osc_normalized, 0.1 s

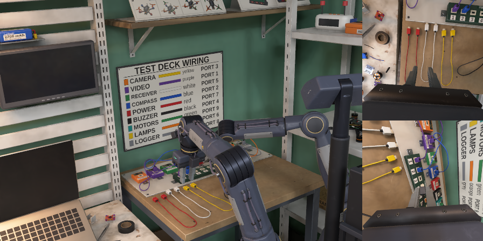R 573 64 114, 69 -1 -72, 71 -14 69, 15. L 428 246 130, 21 0 -98, 0 -100 0, 27. Base. Camera -767 988 821, 81 -49 -32, -53 -84 -5

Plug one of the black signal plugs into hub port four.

[0.062, -0.016, 0.000, -0.209, 0.002, 0.214, 1.00, 0.001, 0.002, -0.001, 0.000, 0.000, 0.000, 0.51, 0.000, 0.000, 0.000]
